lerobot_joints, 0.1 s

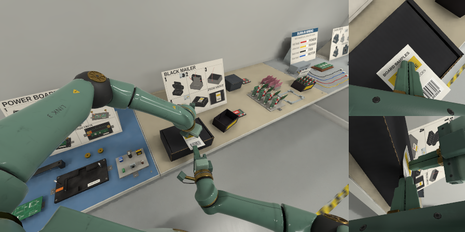R joints 37 22 -94 93 -33 -74 32, 452 -1 83, 94 31 -16, 14 10 99, 0. L joints 88 12 -121 81 75 -51 82, 535 30 89, 39 -16 -91, -35 -94 1, 0. Torso joints 446. Base. Camera 113 18 634, 68 16 -72, 23 -97 0
{"right_j1.pos": 37.4, "right_j2.pos": 21.5, "right_j3.pos": -94.0, "right_j4.pos": 92.9, "right_j5.pos": -33.1, "right_j6.pos": -73.7, "right_j7.pos": 32.5, "right_grip.pos": 0, "left_j1.pos": 87.6, "left_j2.pos": 12.0, "left_j3.pos": -121.0, "left_j4.pos": 81.2, "left_j5.pos": 75.4, "left_j6.pos": -51.3, "left_j7.pos": 81.7, "left_grip.pos": 0, "t1.pos": 445.7, "forward.pos": 0.0, "left.pos": 0.0, "turn_left.pos": 0.0}

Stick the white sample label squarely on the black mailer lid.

{"right_j1.pos": 37.4, "right_j2.pos": 21.5, "right_j3.pos": -94.1, "right_j4.pos": 92.9, "right_j5.pos": -33.1, "right_j6.pos": -73.7, "right_j7.pos": 32.5, "right_grip.pos": 0, "left_j1.pos": 88.9, "left_j2.pos": 12.4, "left_j3.pos": -120.5, "left_j4.pos": 82.5, "left_j5.pos": 76.8, "left_j6.pos": -52.3, "left_j7.pos": 81.6, "left_grip.pos": 5, "t1.pos": 445.6, "forward.pos": 0.1, "left.pos": 0.0, "turn_left.pos": 0.0}
